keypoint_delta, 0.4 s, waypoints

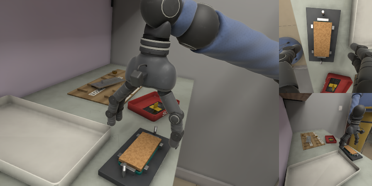R 34 238 359, -1 100 -1, -89 -1 46, 137, tips 0 -81 176, 15 79 178, -15 78 178. Base. Camera 318, 4 39 92, 99 -11 0

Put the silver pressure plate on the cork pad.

R474500586478500513524500489t500511500i500483500m500482500 B499500500
